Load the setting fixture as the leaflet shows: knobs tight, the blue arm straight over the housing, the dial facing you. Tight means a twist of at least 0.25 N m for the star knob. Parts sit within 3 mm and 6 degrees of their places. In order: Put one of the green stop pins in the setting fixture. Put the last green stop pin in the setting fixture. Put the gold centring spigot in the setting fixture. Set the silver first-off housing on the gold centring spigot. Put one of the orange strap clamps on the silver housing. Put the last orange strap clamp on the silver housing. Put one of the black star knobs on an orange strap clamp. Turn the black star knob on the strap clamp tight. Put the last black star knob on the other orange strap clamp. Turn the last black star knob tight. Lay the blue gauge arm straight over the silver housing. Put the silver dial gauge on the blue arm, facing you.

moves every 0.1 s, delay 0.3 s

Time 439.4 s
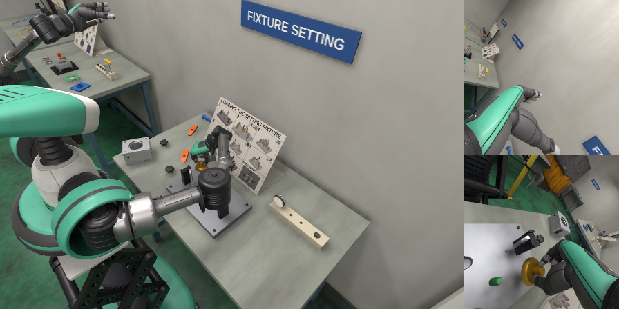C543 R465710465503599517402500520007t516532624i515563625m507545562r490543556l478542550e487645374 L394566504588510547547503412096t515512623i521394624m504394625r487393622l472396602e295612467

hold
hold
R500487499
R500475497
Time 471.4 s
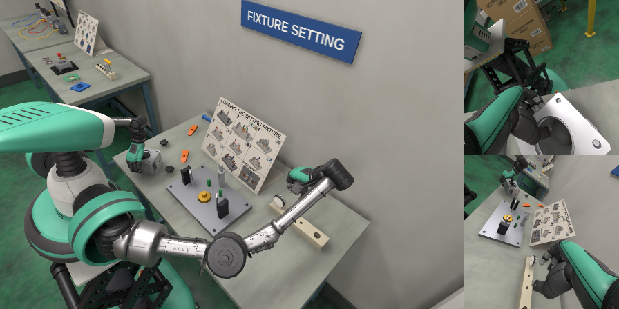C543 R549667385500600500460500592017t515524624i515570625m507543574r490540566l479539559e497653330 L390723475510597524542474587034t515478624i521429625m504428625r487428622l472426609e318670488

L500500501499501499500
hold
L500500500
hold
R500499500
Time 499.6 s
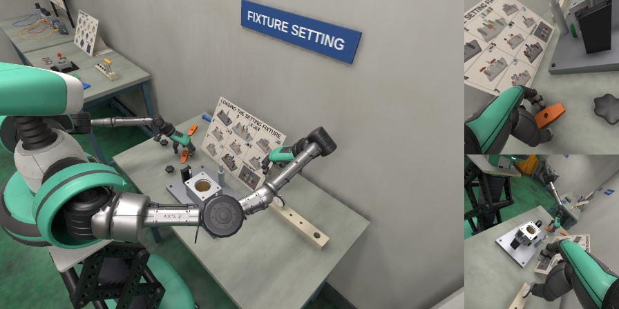C543 R536662400500600500419501559044t515517624i524576625m507577625r490540566l479539559e493632342 L438734503499600499400499508046t515484625i523423625m507423625r490460566l478461559e338666480

L500500499t500497500i500502500m500503500
Lt500495500i500504500m500505500
Lt500495500i500504500m500505500
Lt500495500i500504500m500505500
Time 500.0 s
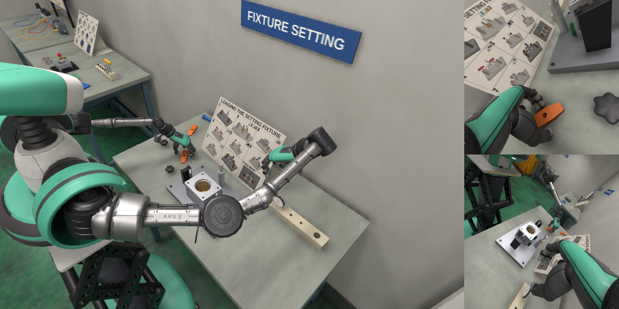C543 R536662400500600500419500559044t515517624i524576625m507577625r490540566l479539559e493632342 L438735503499600499400499508046t515484625i523423625m507423625r490460566l478461559e339667479

Lt500495500i501504500m500505500
Lt500496500i501504500m500505500
Lt500495500i500504500m500505500
Lt500495500i500504500m500501500
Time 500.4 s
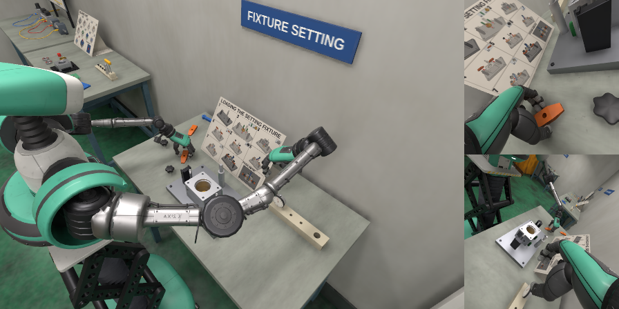C543 R536662400500600500419500559044t515517624i524576625m507577625r490540566l479539559e493632342 L438735503499600499400499508034t515478625i523428625m507429625r490460566l478461559e339667479

Lt500500499i500504500
Lt500498499i499500500m500502499
Lt501489498i499503499m499507498r500500499
Lt502481495i499507498m499510497r500500497l501500497
Lt502476493i499510497m499512496
Lr500500497
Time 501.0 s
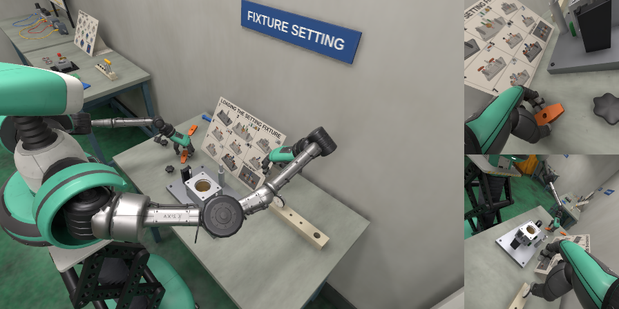C543 R536662400500600500419500559044t515517624i524576625m507577625r490540566l479539559e493632342 L438735503499600499400499508028t515475624i524432626m507432626r490460566l478461559e339667479

Lt502478493r500500497l501500498
Ll500500498
Lr500500497l500500498
Lt501478493l500500498
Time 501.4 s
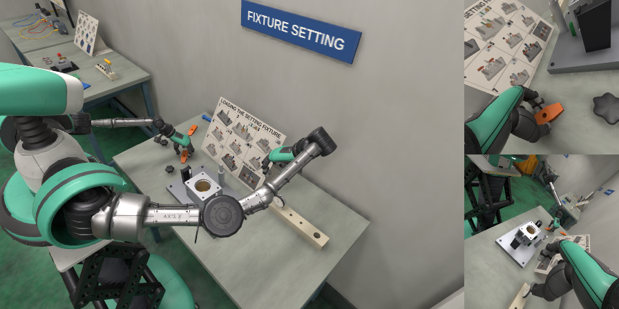C543 R536662400500600500419500559044t515517624i524576625m507577625r490540566l479539559e493632342 L438736503499600499400499508025t515473624i523433625m506433626r491460562l479461556e339667479

L500493500r500499497l500499498
L500481499
L502468494500497499500
L505458484500492499500m500512495r499499499l500499499
L507455474500487500500
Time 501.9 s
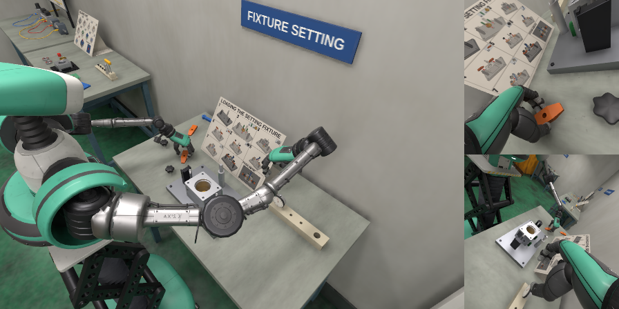C543 R536662400500600500419500559044t515517624i524576625m507577625r490540566l479539559e493632342 L438734503499600499400499508025t515473624i523433625m506433626r491459558l479460553e338666480

L510456468500484500500
L511462464500482500500r500499499l500499499
L512467462499481500500
L512470462499481500500
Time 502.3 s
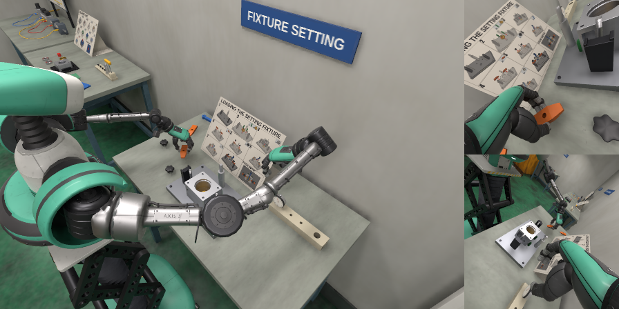C543 R536662400500600500419500559044t515517624i524576625m507577625r490540566l479539559e493632342 L440721497500600499400500498025t515473624i523433625m506433626r490459557l478459552e334663481

L512472463499481500500
L512473462500480500500
L512473461500480500500
L513473458500481500500
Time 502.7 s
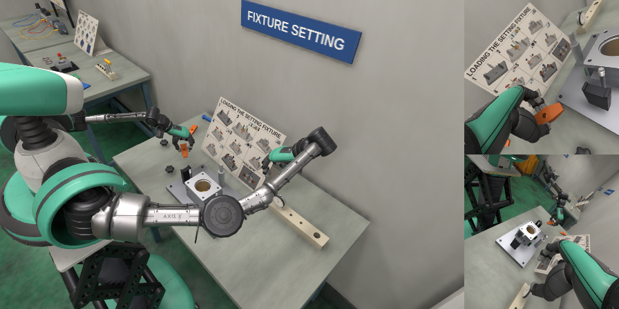C543 R536662400500600500419500559044t515517624i524576625m507577625r490540566l479539559e493632342 L444707483500600499404500473025t515473624i523433625m506433626r490458556l478458551e336664481

L514475455500482501500
L514484455500484501500
L513497457500487501500
L509512467500491501500
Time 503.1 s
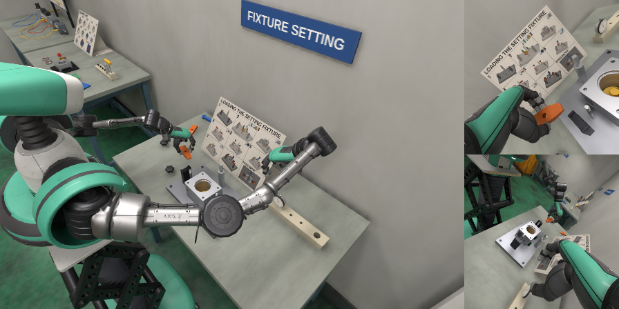C543 R536662400500600500419501559044t515517624i524576625m507577625r490540566l479539559e493632342 L449696468501600499414500448025t515473624i523433625m506433626r490458556l478458551e347669477

L505521481e508507490
L502520494e498503497
L500511499
hold
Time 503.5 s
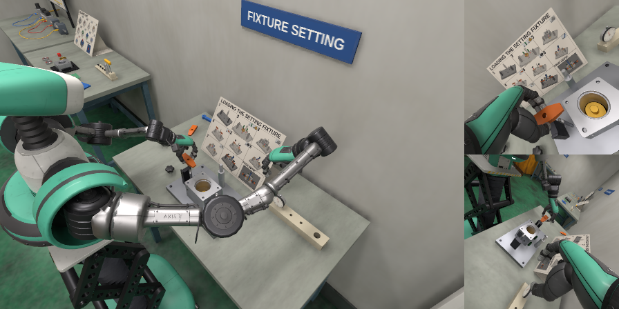C543 R536662400500600500419500559044t515517624i524576625m507577625r490540566l479539559e493632342 L454695450500600500426500432025t515473624i523433625m506433626r490458556l478458551e362675469

hold
hold
hold
L499501499502501501500
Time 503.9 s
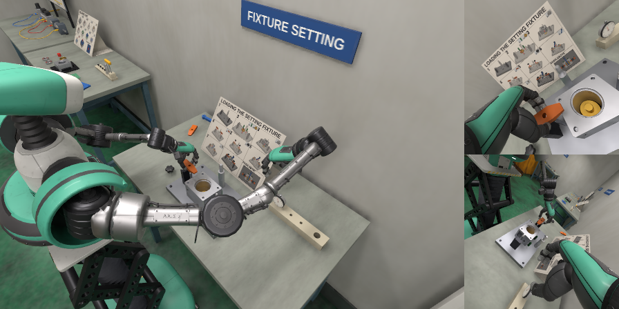C543 R536662400500600500419501559044t515517624i524576625m507577625r490540566l479539559e493632342 L454699450500600500426500432025t515473624i523433625m506433626r490458556l478458551e362675469

L499503498
L500504499502501501500
L500504500
L500505500
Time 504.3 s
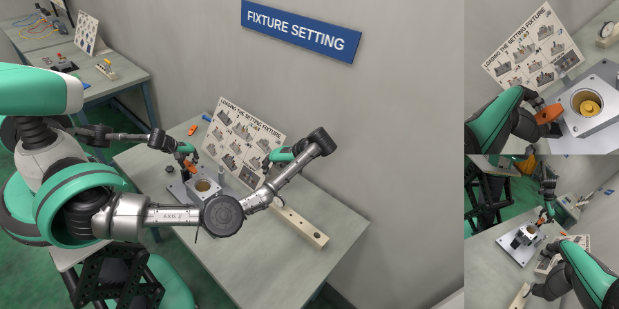C543 R536662400500600500419500559044t515517624i524576625m507577625r490540566l479539559e493632342 L454700449499600501426500433025t515473624i523433625m506433626r490458556l478458551e362675469

L499506499
L499506499
L500505500
L500505500
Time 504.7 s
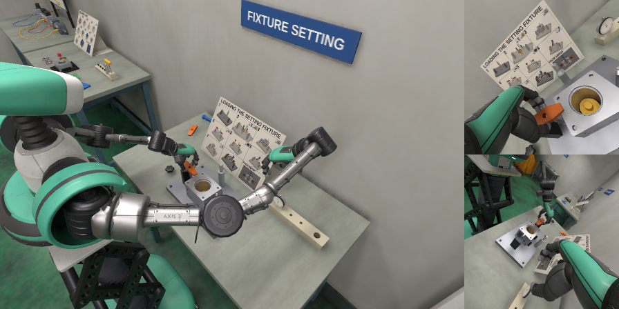C543 R536662400500600500419500559044t515517624i524576625m507577625r490540566l479539559e493632342 L454702449499600502425500433025t515473624i523433625m506433626r490458556l478458551e361676469

L500505500
L500505500
L500505500
L500505500
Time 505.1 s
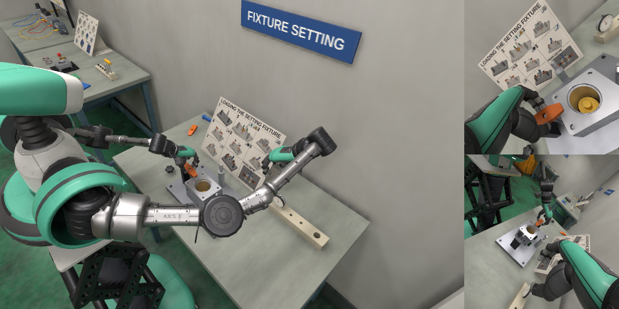C543 R536662400500600500419500559044t515517624i524576625m507577625r490540566l479539559e493632342 L454704449499600502425500433025t515473624i523433625m506433626r490458556l478458551e361676468

L499505500
L499505500
L500504499
hold
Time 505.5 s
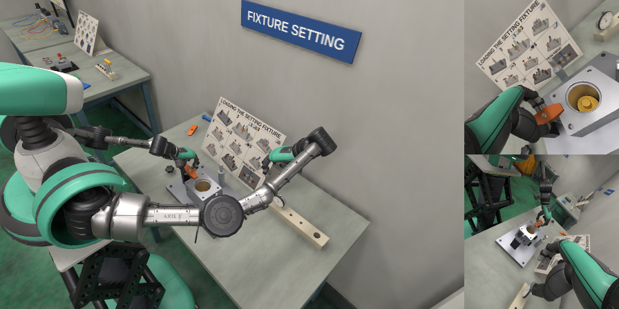C543 R536662400500600500419500559044t515517624i524576625m507577625r490540566l479539559e493632342 L454707449498600502425500433025t515473624i523433625m506433626r490458556l478458551e360677468

L500499500
hold
hold
hold
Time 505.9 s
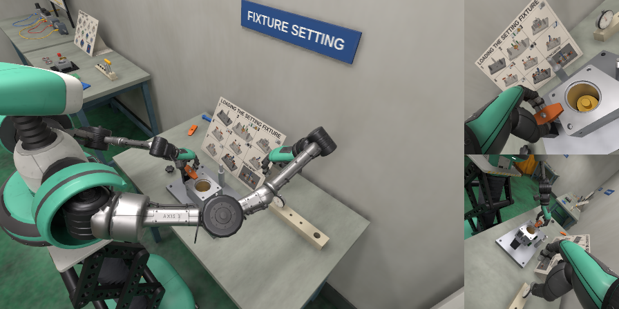C543 R535661400501600500419501559044t515517624i524576625m507577625r490540566l479539559e493632342 L454708449499600502426501433024t515472624i523433625m506433625r490458556l478458551e360677468

hold
hold
Lt501487497i500506499m500507498
L499500499t500498500i500501500m500501500
Lt500501500i500499500m500499500
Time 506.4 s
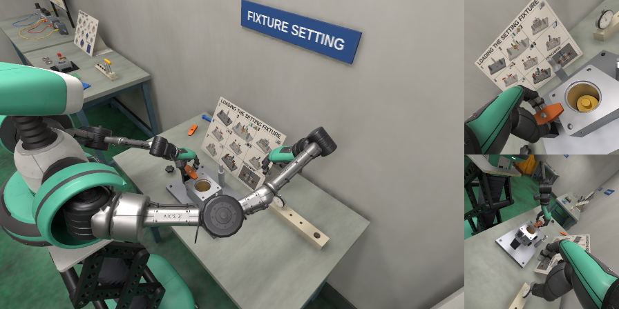C543 R536662400500600500419500559044t515517624i524576625m507577625r490540566l479539559e493632342 L454708449499600502425500433024t515473624i523433625m506433626r490458556l478458551e360677468

Lt500501500i500499500m500499500
L500500500t500502500i500498500m500498500
Lt500502500i500498500
Lt500506500i500494500m500495499r500501502l500501502
Li500496500r500501504l501502503
Li500498500l501502506
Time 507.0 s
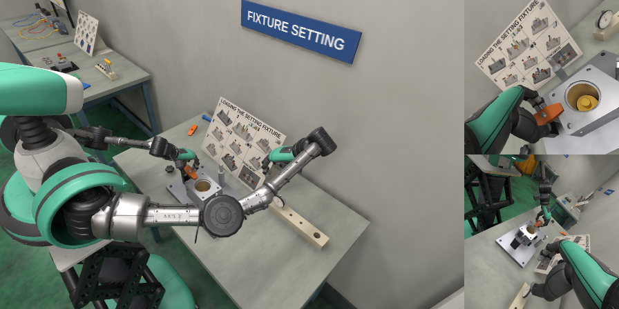C543 R536662400500600500419500559044t515517624i524576625m507577625r490540566l479539559e493632342 L454708449499600502425500433029t515475625i524431625m507430626r490458556l478458551e360677468

Lr500501506l500501504
Lt501500500
Lr500501504l500500502
Lm500501500r500500502
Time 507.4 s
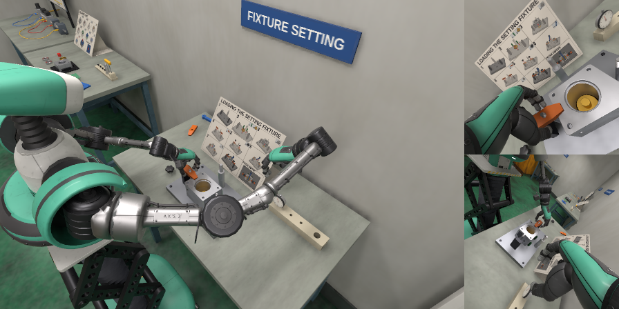C543 R536662400500600500419500559044t515517624i524576625m507577625r490540566l479539559e493632342 L454708449499600502425500433039t514480625i524426625m507426625r490459560l479460556e360677468

Lr500500502
Ll501500501
hold
L500493500
L500485500l500500501
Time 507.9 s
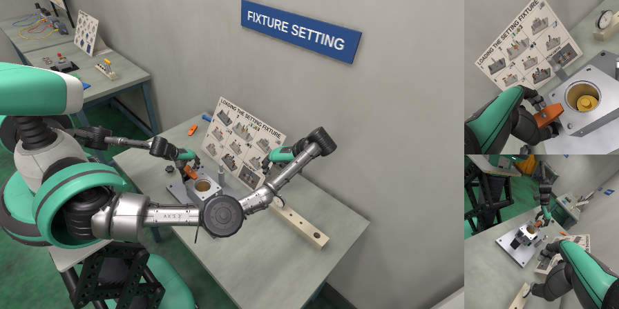C543 R536662400500600500419500559044t515517624i524576625m507577625r490540566l479539559e493632342 L454708449499600502425500433039t515480625i524426625m507426625r490460566l478460558e360677468

L500475502
L499471506499499500500
L498473516499494499500
L496481525498490498500
L495490528498488498500
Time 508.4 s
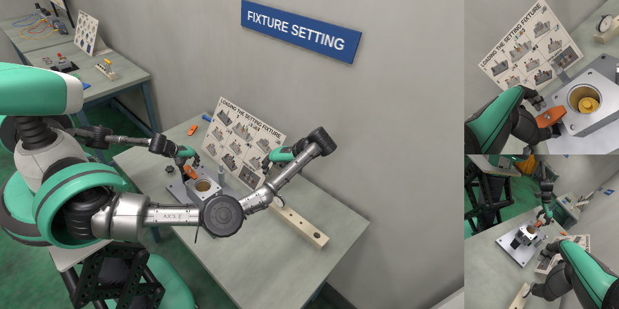C543 R536662400500600500419500559044t515517624i524576625m507577625r490540566l479539559e493632342 L454701450499600502425500433039t515480625i524426625m507427625r490460566l479460560e362676469

L496496525498489498500
L497499516499493499500
L499500507499497499500
hold
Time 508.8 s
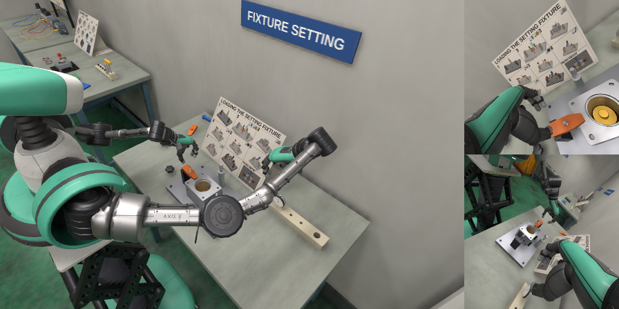C543 R536662400500600500419500559044t515517624i524576625m507577625r490540566l479539559e493632342 L453694458501600500433500426039t515480625i524426625m507427625r490460566l479460560e361674470

hold
hold
Li500499500
Lt500506501i499493502m499507497
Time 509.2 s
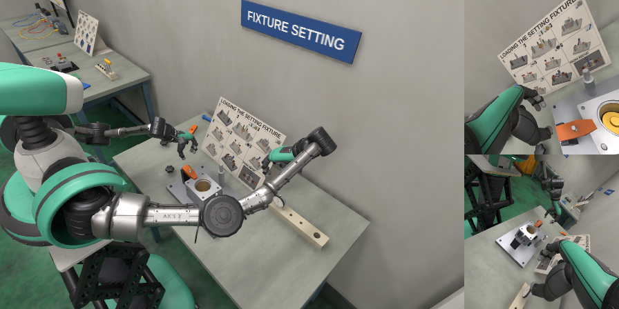C543 R536662400500600500419500559044t515517624i524576625m507577625r490540566l479539559e493632342 L452694462502600498438500421039t515480625i524426625m507427625r490460566l479460560e360674471

Lt499516502i496482502m498521482
Lt500525500i494475499m499529462
Lt500525497i494479497m501519462
Li495487497m501506472
hold
Lm500501494
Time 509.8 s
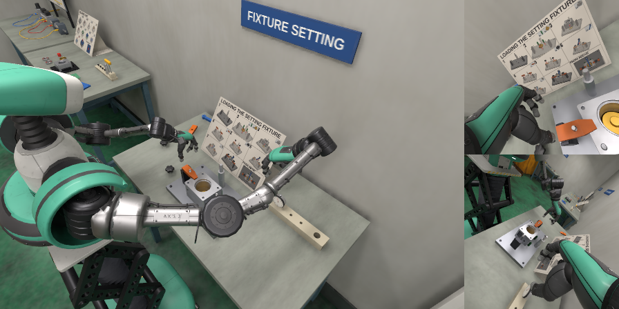C543 R536662400500600500419500559044t515517624i524576625m507577625r490540566l479539559e493632342 L452694462502600498438500421053t515497626i520408627m505450604r490460566l479460560e360674471

Lm500501497
R500500500
R500502500e500505502 L499499500
R500506500e500512504 Le503502503
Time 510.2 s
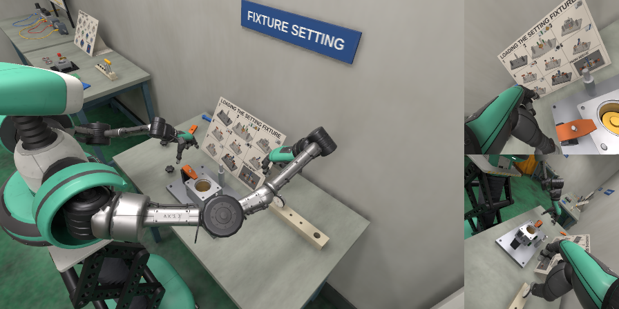C543 R536662400500600500419500559044t515517624i524576625m507577625r490540566l479539559e493632342 L452694462502600498438500421071t515512623i515396624m506456576r490460566l479460560e360674471

R499510500e500518504 Le505506504
R500513500e500521504 L500499500e507509504
R500515500e500523504 Le509513503
R500518500e501526504 Le510515504
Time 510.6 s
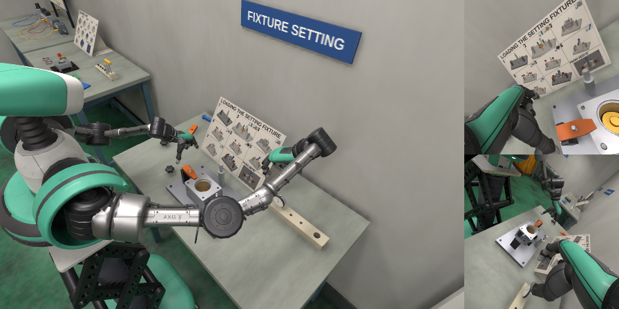C543 R536663400500600500419500559044t515517624i524576625m507577625r490540566l479539559e493634342 L452694462502600498438500421071t515512623i515396624m506456574r490460566l479460560e360675471

R499520500e501526502 Le512517504
R500521500e502526501 L500498500e513517505
R500521500e503525499 Le514517505
R500522500e503525499 Le515517505
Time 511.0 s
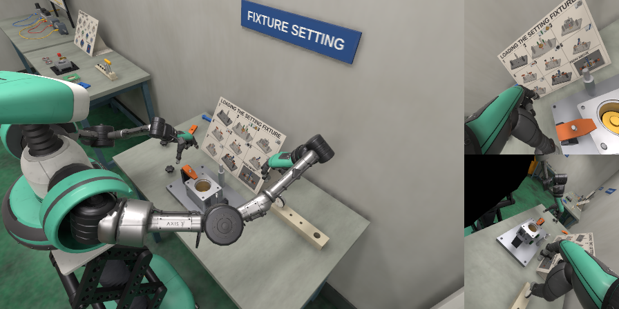C543 R536670400501600500419501559044t515517624i524576625m507577625r490540566l478539559e493646344 L452694462502600498438500421071t515512623i515396624m506457574r490460566l479460560e363681473

R500522500e503525498 Le515517504
R500521500e503524498 Le515516504
R500519500e503523498 Le513510510
R499517499e503522498 L500500500e510498518
